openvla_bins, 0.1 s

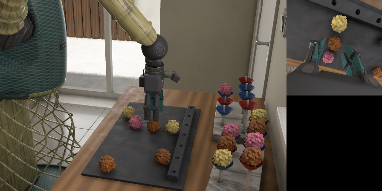R 37 56 1224, 0 91 41, -23 40 -89, 59. Base. Camera 627, 0 -92 -40

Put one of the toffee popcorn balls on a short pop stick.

128 130 129 128 128 128 135 128 128 128
